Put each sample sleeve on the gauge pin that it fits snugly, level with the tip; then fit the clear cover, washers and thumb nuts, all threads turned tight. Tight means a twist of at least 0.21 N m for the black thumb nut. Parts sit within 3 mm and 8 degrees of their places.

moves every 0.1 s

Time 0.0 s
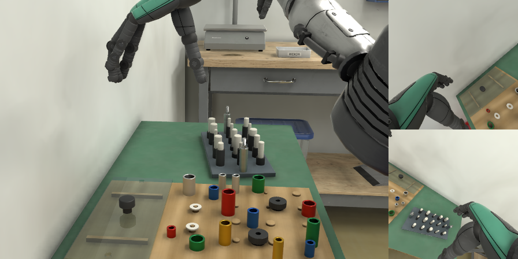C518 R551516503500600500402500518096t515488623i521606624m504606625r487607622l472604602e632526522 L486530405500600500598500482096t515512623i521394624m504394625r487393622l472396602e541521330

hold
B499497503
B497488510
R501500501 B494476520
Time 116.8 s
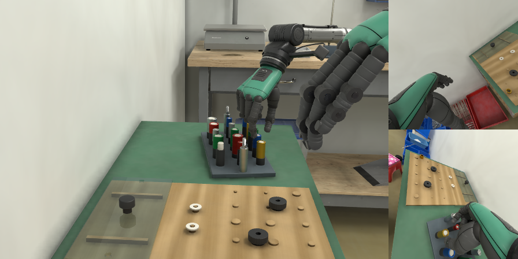C518 R535577482502600502432503427020t515522624i515572625m506543573r490540564l478540558e618533547 L540533347500600500600500499096t515512623i521394624m504394625r487393622l472396602e611533295

R501501445499491500500l501500501
R501502446499491500500e465479486
R501502446499490501500e464476482
R501501446499490501500l500499501
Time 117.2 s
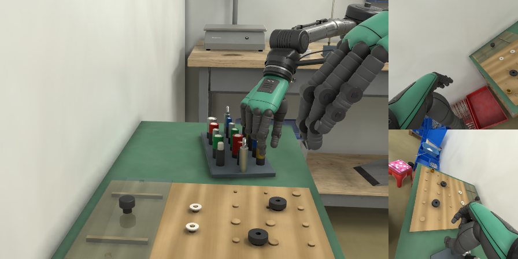C518 R536578459502600502443503418020t515522624i515572625m506543574r490540566l479540559e603524541 L540533347500600499600500499096t515512623i521394624m504394625r487393622l472396602e611533295

R501501446499490501500
R501501446499490500500
R500501446499490500500e462485466
R500501445499490501500e464486463
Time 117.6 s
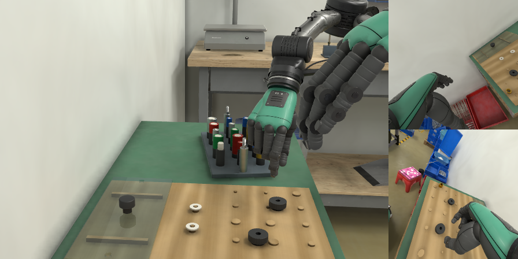C518 R537578435502600502456502410020t515522624i515572625m506543574r490540566l478539560e587517529 L540533347500600499600500499096t515512623i521394624m504394625r487393622l472396602e611533295

R500502446500490501500e466490461
R500502446500491501500e468494459
R500505446499491501500e470499457
R500506447499492501500e473503457
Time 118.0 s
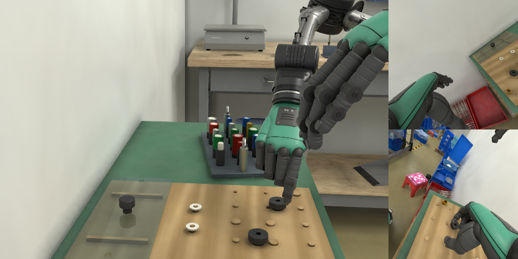C518 R538580411501600502470502405020t515522624i515572625m506543574r490540566l478539560e573514511 L540533347500600500600500499096t515512623i521394624m504394625r487393622l472396602e611533295

R500510449499493501500e477504457
R499513452499494501500e480508457
R499516460499495501500e484511463
R499516470499496501500e489509470
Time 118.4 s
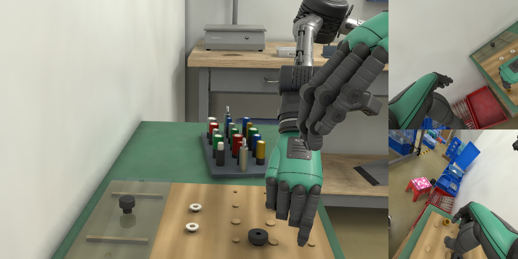C518 R538586391501600502479502402020t515522624i515572625m506543574r490540566l478539560e564518493 L540533347500600500600500499096t515512623i521394624m504394625r487393622l472396602e611533295

R499512481
R499508490
R499503496500500500500
hold
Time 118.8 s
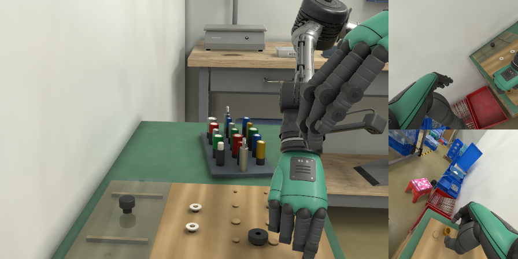C518 R538590385500600502481502402020t515522624i515572625m506543574r490540566l478539560e563519487 L540533347500600500600500499096t515512623i521394624m504394625r487393622l472396602e611533295

R500500500
hold
R500501501t500502500i500498500
R500505501t500504500i500496500
R500510501t500504500i500496500
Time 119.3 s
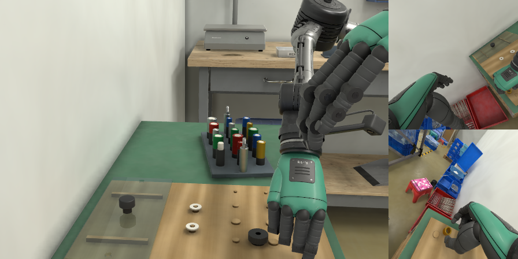C518 R538591385500600502481502402018t515524624i515570625m506543574r490540566l478539560e563520487 L540533347500600500600500499096t515512623i521394624m504394625r487393622l472396602e611533295

R500511500t500504500i500495500
R500508500t500504500i500495500
R500504500500500501500i500495500
Rt499503500i500495500
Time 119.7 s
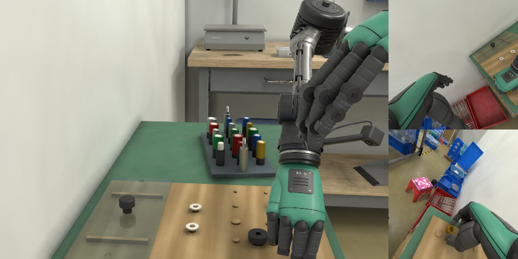C518 R538594385500600502481502402010t516529624i515565625m506543574r490540566l478539560e562521486 L540533347500600500600500499096t515512623i521394624m504394625r487393622l472396602e611533295

Rt499504500i500495500
Ri501495500
Rt500502499i500497499
Rt501507498i501492497m500500499r500500498l500500498
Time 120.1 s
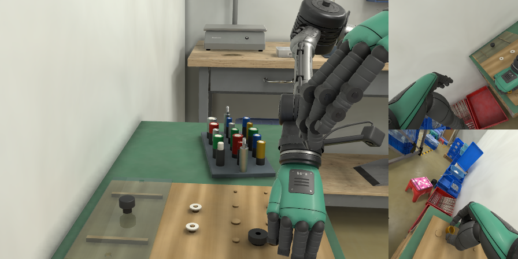C518 R538594385499600502481502402008t515530625i516562626m506543574r490540566l478539560e562521486 L540533347500600500600500499096t515512623i521394624m504394625r487393622l472396602e611533295

Rt502513496i502487495m500500497r500500497l501500497
R500497500t502514496
R500494502t502515496i502488496m500500497r500500497l501501497
R498492512500502500500m500500497r500500497
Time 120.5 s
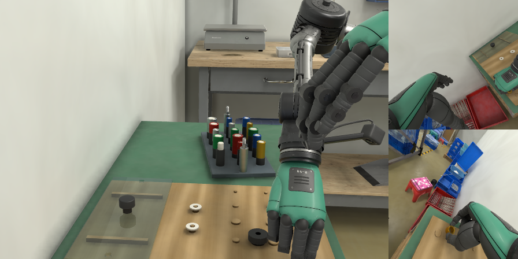C518 R538593385499600502481502402006t515531624i516560625m507543571r490540563l479539556e562521487 L540533347500600500600500499096t515512623i521394624m504394625r487393622l472396602e611533295

R495492525500504500500m500500497l501501498
R491491537500506500500i502487496m500500497r500500497l500500498e510492530
R489490545500507500500e514492536
R489488549500509500500t502513496m500500497r500501497l500500498e518492540
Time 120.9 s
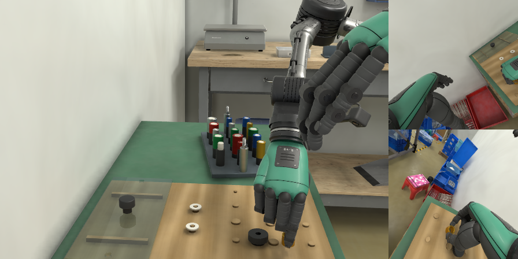C518 R534589400499600501473501404006t515531624i516561625m507544567r490540560l479540554e566518499 L540533347500600500600500499096t515512623i521394624m504394625r487393622l472396602e611533295

R489488550500510500500e520494540
R489489549500511499500m500500497r500501498l500501498e522497537
R488489549500512499500e523496533
R488489550501512500500
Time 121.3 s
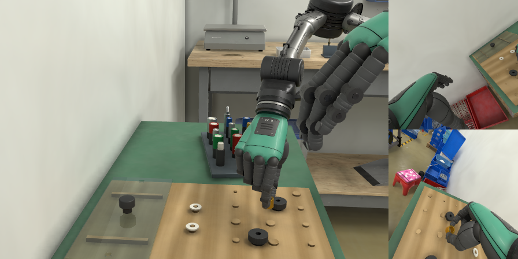C518 R529585421500600501457501409006t516531624i516561625m507544564r490541557l478541552e576516516 L540533347500600500600500499096t515512623i521394624m504394625r487393622l472396602e611533295

R488487550501512500500t501513496m500501499r499501499l500501499
R489488550501512500500
R489489550500513500500e527501525
R488489549500513500500r500502499
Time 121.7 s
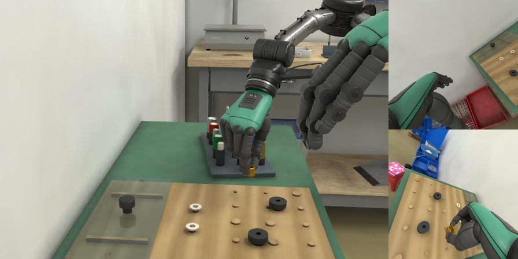C518 R523580443500600501441500419006t515531624i516561625m507545563r490542556l478542551e587517529 L540533347500600500600500499096t515512623i521394624m504394625r487393622l472396602e611533295

R488488549500512500500
R488489550501511500500
R488492550501511500500e520507514
R488495549501510500500e519505512
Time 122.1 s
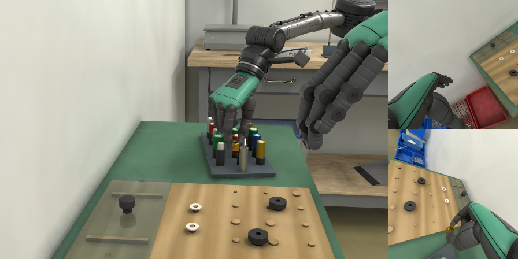C518 R518575464500600501428500430006t515531624i516561625m507545563r490543556l478542551e597520537 L540533347500600500600500499096t515512623i521394624m504394625r487393622l472396602e611533295

R489499546500509500500
R491504539500507500500
R494507530501505499500
R495507519
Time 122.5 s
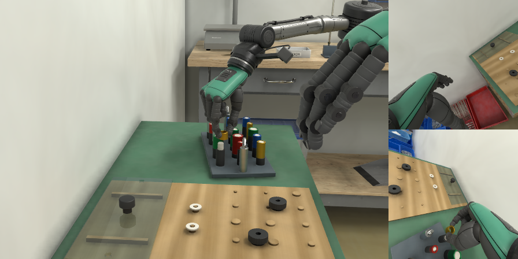C518 R514576481500600501421501438006t515531624i516561625m507545563r490543556l478542551e603524541 L540533347500600500600500499096t515512623i521394624m504394625r487393622l472396602e612533295

R497506511500501500500
hold
R500501501
R500500500501500500500
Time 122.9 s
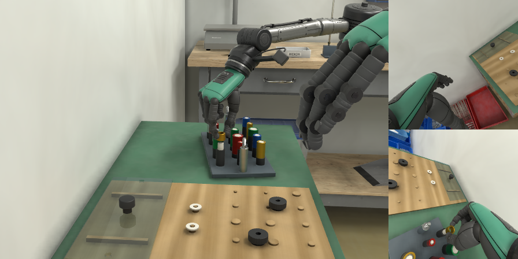C518 R513578484500600500421501439006t515531624i516561625m507545563r490543556l478542551e604525542 L540533347500600500600500499096t515512623i521394624m504394625r487393622l472396602e612533295

hold
hold
R500501499
R500502499499500500500
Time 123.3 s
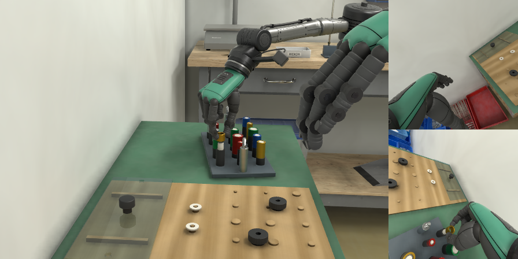C518 R513579484501600501421501439006t515531624i516561625m507545563r490543556l478542551e603525542 L540533347500600500600500499096t515512623i521394624m504394625r487393622l472396602e612533295

R500506500
R500509500
R501511500
R501510500
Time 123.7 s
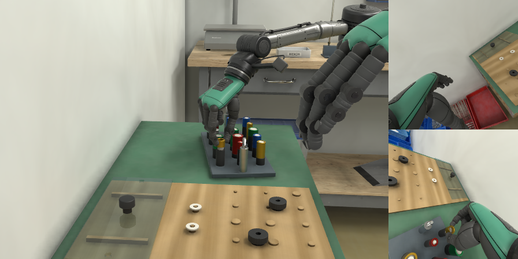C518 R513583484501600500421501439006t515531624i516561625m507545563r490543556l478542551e603526542 L540533347500600500600500499096t515512623i521394624m504394625r487393622l472396602e612533295

R500506500
R500502500
hold
hold
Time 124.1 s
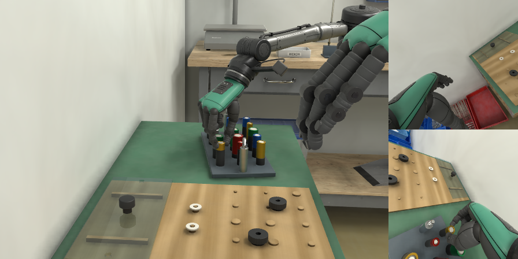C518 R513584484501600500421501439007t515531624i516561625m507545563r490543556l478542551e603527542 L540533347500600500600500499096t515512623i521394624m504394625r487393622l472396602e612533295

R500499500500501499500t501507498i501493498
R500499500500503500500t500499500i500499500
R500499500500504500500i500501500
R501498500500503500500t500499500i500502500
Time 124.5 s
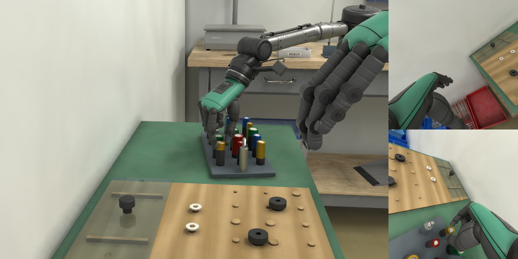C518 R513583484501600500418501443009t515529624i516562626m507545563r490543556l478542551e603526542 L540533347500600500600500499096t515512623i521394624m504394625r487393622l472396602e612533295

R500497500t500499500i500502500
R500494500t500497500i500503500
R499487498t500492500i500509500m500500502r500498504l500499503
R496481494500501500500t500489500i500512500m500499507r500499503
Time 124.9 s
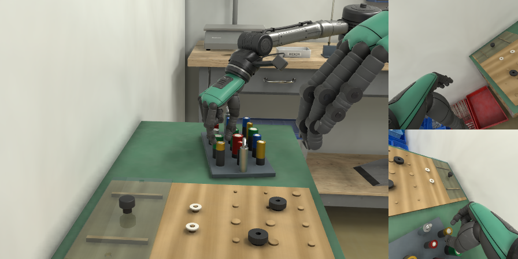C518 R513580483501600500418501443017t515524624i516569626m507545564r490542558l478541552e603526542 L540533347500600500600500499096t515512623i521394624m504394625r487393622l472396602e612533295

R488482484t500492500m500498508r500498507l501498506
R479487473500502500500m499499507r500500504l501499503
R473495464500503500500m499500504r500500504
R470500459500504500500m500501503r500500502l500500502
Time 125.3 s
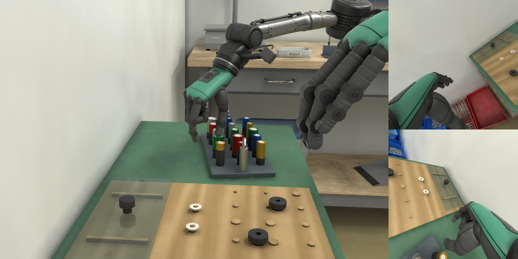C518 R503575471502600500416502446026t515518624i516576626m506543573r490542563l479540556e593521535 L540533347500600500600500499096t515512623i521394624m504394625r487393622l472396602e612533295

R469503457500504501500r500500502
R469505457500504501500
R469506458500505501500r500499501l500500502e465493460
R469506458501505501500r500499501e468495458
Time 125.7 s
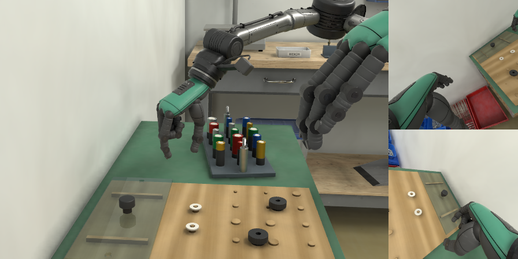C518 R490577452502600501412502452027t515518624i516576626m507544574r490541565l478539559e578518519 L540533347500600499600500499096t515512623i521394624m504394625r487393622l472396602e611533295

R468506458501505502500e470499456
R468507459500505501500r500499501e473505454
R469507460500504501500e476509453
R471506462500504501500r500500501e480512453
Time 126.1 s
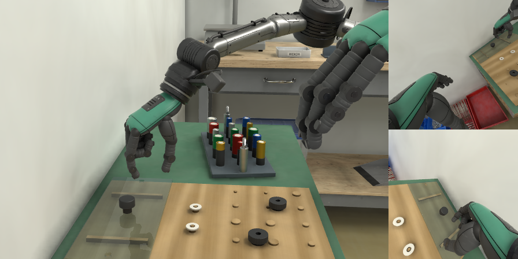C518 R477580434501600501409502458027t515518624i516576626m507544574r490540566l478540559e566519499 L540532347500600500600500499096t515512623i521394624m504394625r487393622l472396602e611533295

R476507467500503502500e484513457
R481507475500502502500
R486505484
R492505491500501501500
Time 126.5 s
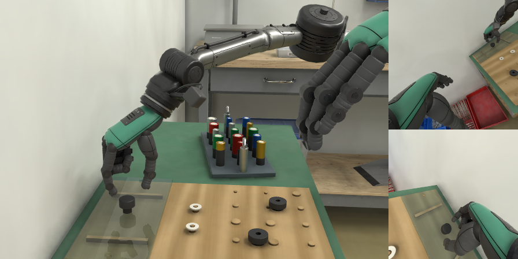C518 R470583424500600501408501460027t515518624i516576626m507544574r490540566l478540559e561525484 L540533347500600500600500499096t515512623i521394624m504394625r487393622l472396602e612533295

R497503496
hold
hold
hold
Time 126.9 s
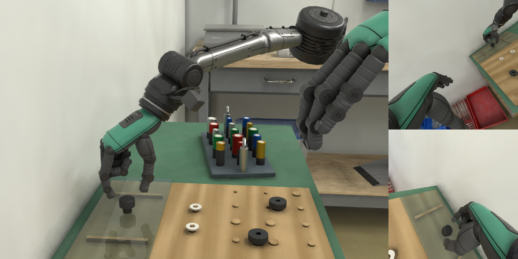C518 R470584423500600501408500460027t515518624i516576626m507544574r490540566l478540559e561526482 L540533347500600500600500499096t515512623i521394624m504394625r487393622l472396602e612533295

R499505501t500503500i500497500
R499511500500500499500t500505500i500495500
R500512500i500495500
R501509500t500504500i500494500
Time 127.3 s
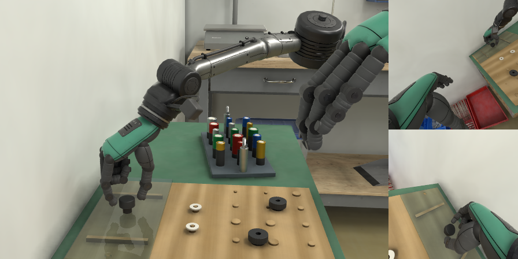C518 R470588423501600501408501460020t515522624i516571626m507544574r490540566l478540559e560528481 L540533347500600500600500499096t515512623i521394624m504394625r487393622l472396602e612533295

R500504500t500504500i500494500
Rt500504500i500494500
Rt500504500i500494500
R501500500t500504500i500499500
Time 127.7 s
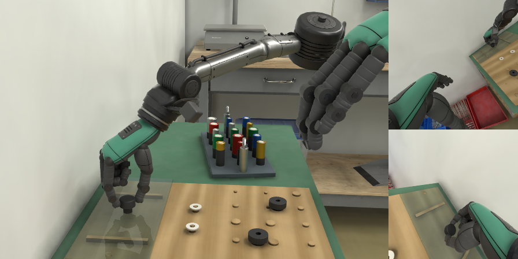C518 R469588423501600501408501460014t515526624i515566626m507544574r490540566l478540559e560528481 L540533347500600500600500499096t515512623i521394624m504394625r487393622l472396602e612533295

Rt500501500
Rt500509498i501488497m500500499r500500499l501500499
Rt501519494i503477492m500500497r500500497l501500498
R500497500t503527490i505470487l501500497
R501493501t503527490i505472488m500500497r500500497
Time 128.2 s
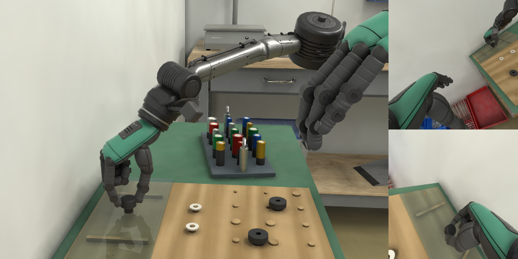C518 R470588423501600501408501460011t515528624i515563625m507544571r490540564l479540557e560528482 L540533347500600500600500499096t515512623i521394624m504394625r487393622l472396602e612533295

R503487505t503528490i505472488m500500497r500500497l501500498
R508483511m500500497r500500497l500500498
R514481520m500500497r500500497l500500498e508481527
R519482528500499500500e512481536
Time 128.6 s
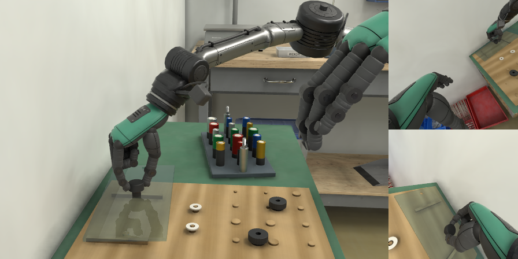C518 R474582430500600501408501460011t515528624i517563626m507544568r490540560l479540554e562523489 L540533347500600500600500499096t515512623i521394624m504394625r487393622l472396602e611533295

R523482536500498500500m500500497r500501497l500501498e517482543
R526482540500498500500e522483546
R528485543500498499500m500500497r500501498l500501498e524489546
R529487543499497499500e527493544
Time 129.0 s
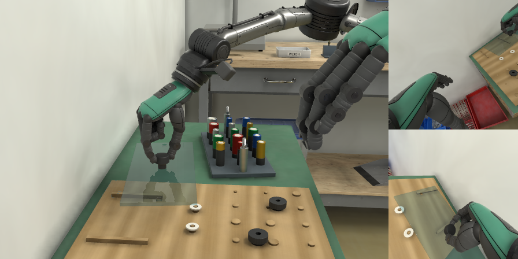C518 R484576447500600501409501458011t515528624i517563626m507544565r490541558l478541552e570517508 L540533347500600500600500499096t515512623i521394624m504394625r487393622l472396602e612533295

R529487543t504528489m500501498r499501498l500501498
R529488543500497499500
R528488543
R529488543500497499500t505527490m500500499r500502499
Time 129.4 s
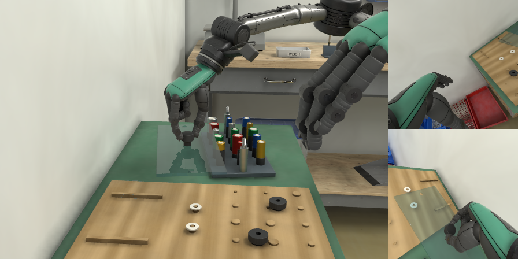C518 R496571466500600500411500454011t515528624i517563626m507545563r490542556l478542551e584516526 L540533347500600500600500499096t515512623i521394624m504394625r487393622l472396602e612533295

R529487543500497500500e536506531
R529487544500497500500
R528489544501497499500
R528489543
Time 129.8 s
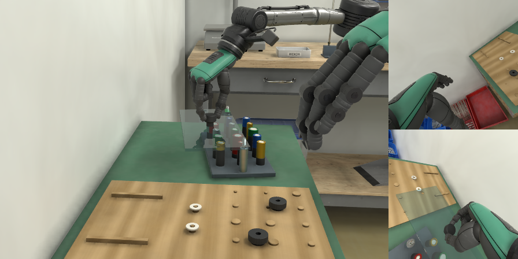C518 R508566484500600501413500451011t516528624i517563626m507545562r490543555l478542551e599521539 L540533347500600500600500499096t515512623i521394624m504394625r487393622l472396602e611533295

R528492543500498499500
R527494541500498500500
R524498536500498500500
R520501531501498499500
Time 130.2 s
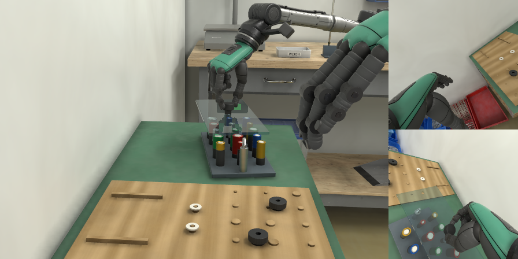C518 R519565501499600500414500448011t516528624i517563626m507545562r490543555l478542551e614529546 L540533347500600500600500499096t515512623i521394624m504394625r487393622l472396602e611533295

R515504524
R511506518
R508506512
R505504507
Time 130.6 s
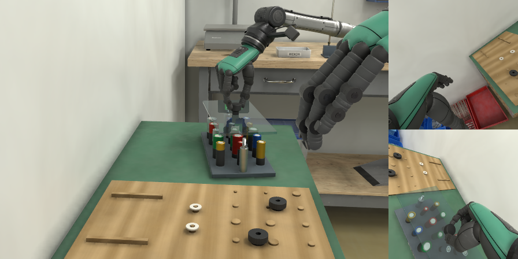C518 R523568508500600501415501448011t516528624i517563626m507545562r490543555l478542551e620534548 L540533347500600500600500499096t515512623i521394624m504394625r487393622l472396602e611533295

hold
hold
R500499500
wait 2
R500500500501502500500
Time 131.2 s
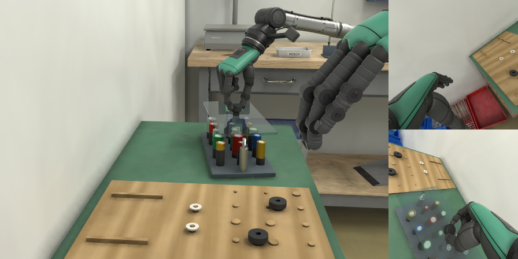C518 R523569509500600501415501448011t516528624i517563626m507545562r490543555l478542551e621534548 L540533347500600500600500499096t515512623i521394624m504394625r487393622l472396602e611533295

R499502500501503501500t505528489i503472488
R499504499501502501500
R500504500
R501504500
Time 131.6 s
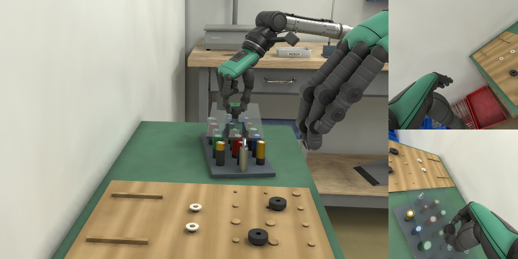C518 R523570509499600502413501450011t519528624i515563625m507545562r490543555l478542551e621535548 L540533347500600500600500499096t515512623i521394624m504394625r487393622l472396602e611533295

R501505500
R501507500t501527490
R500509500
R500511501
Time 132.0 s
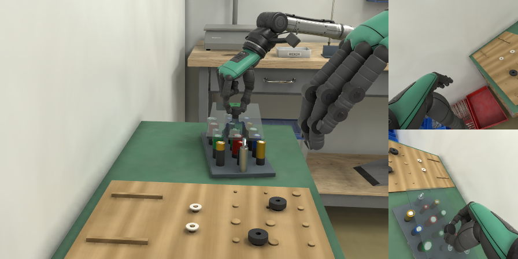C518 R523571508498600502413500450011t519528624i515563625m507545562r490543555l478542551e622535548 L541533347500600500600500499096t515512623i521394624m504394625r487393622l472396602e611533295

R500514501
R500516501t500527490
R499500501
hold
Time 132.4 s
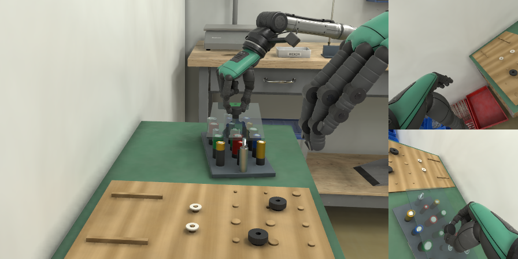C518 R522571508499600503413501450011t519528624i515563625m507545562r490543555l478542551e621535548 L541533347500600500600500499096t515512623i521394624m504394625r487393622l472396602e612533295

hold
hold
hold
hold
R500499500
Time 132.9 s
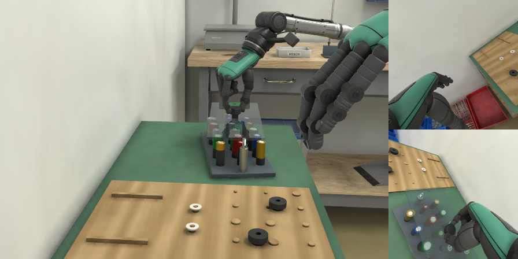C518 R522571508499600502413501450011t518528624i515563625m507545562r490543555l478542551e621535548 L540533347500600500600500499096t515512623i521394624m504394625r487393622l472396602e611533295

R500498500500498500500
R500497500500495501500
R501497500500492501500
R501498500500491501500
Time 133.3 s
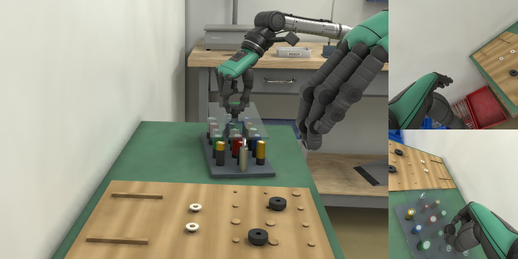C518 R522570508499600502417500444011t518528624i515563625m507545562r490543555l478542551e621535548 L540533347500600500600500499096t515512623i521394624m504394625r487393622l472396602e611533295

R501498499500491501500
hold
hold
R500499500
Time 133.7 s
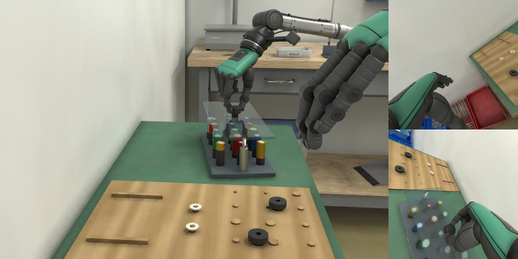C518 R522570508497600502422499438011t518528624i515563625m507545562r490543555l478542551e621535548 L540533347500600500600500499096t515512623i521394624m504394625r487393622l472396602e611533295

hold
hold
hold
R501499500
